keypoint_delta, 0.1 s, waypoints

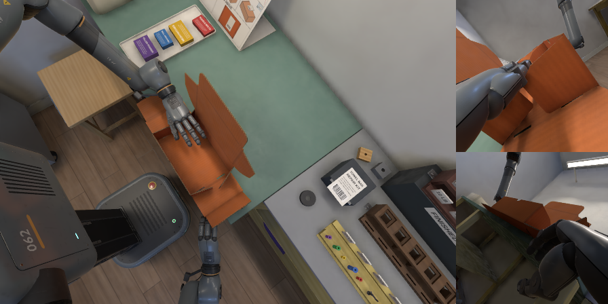R -24 878 -58, 8 56 83, -12 -82 56, 43, tips 16 17 124, 26 76 125, 6 77 125, -15 76 121. L -115 809 269, 25 88 -40, -51 47 72, 27, tips 56 -103 74, 33 -142 96, 6 -153 101, -22 -144 97. Base. Camera 1595, 5 97 23, 100 -6 0

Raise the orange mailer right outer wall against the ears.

R499500501503504498502497503t500500500i500500500m500500500r500500500 L496512503495502501501498495t504501500i500500500m500500501r501500500 B500500500
